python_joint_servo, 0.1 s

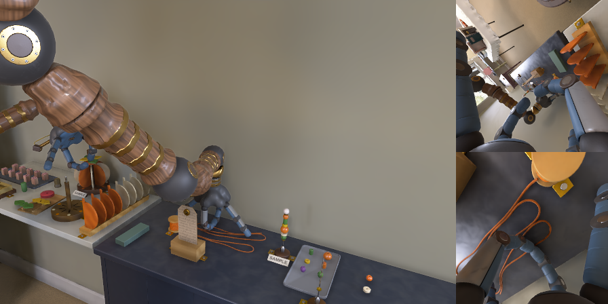R joints 16 41 -53 53 32 -82 18, 772 -153 1, 0 0 -100, 100 10 0, 0, tips 0 -7 163, 146 0 158, 0 9 163, -146 0 158. L joints 87 35 -91 115 87 -91 -53, 510 173 266, -5 -78 -62, -16 62 -77, 18, tips 0 19 163, 146 0 157, 0 -19 163, -146 0 158. Torso joints 521. Base. Camera -229 -818 746, 80 49 -35, 53 -85 3
right.servo_j([0.285, 0.716, -0.927, 0.928, 0.557, -1.430, 0.319])
right.gripper.move(0.000)
right.move_thumb(0.000, -0.007, 0.163)
right.move_index(0.146, 0.000, 0.158)
right.move_middle(0.000, 0.009, 0.163)
right.move_ring(-0.146, 0.000, 0.158)
left.servo_j([1.520, 0.619, -1.587, 2.014, 1.520, -1.591, -0.933])
left.gripper.move(0.018)
left.move_thumb(0.000, 0.019, 0.163)
left.move_index(0.146, 0.000, 0.157)
left.move_middle(0.000, -0.019, 0.163)
left.move_ring(-0.146, 0.000, 0.158)
torso.move(0.521)
base.move(0.000, 0.000, 0.000)

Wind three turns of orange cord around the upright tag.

right.servo_j([0.287, 0.715, -0.928, 0.931, 0.556, -1.432, 0.319])
right.move_thumb(0.000, -0.001, 0.159)
right.move_index(0.138, 0.000, 0.164)
right.move_middle(0.000, 0.000, 0.157)
right.move_ring(-0.138, 0.000, 0.164)
left.move_ring(-0.147, 0.000, 0.157)
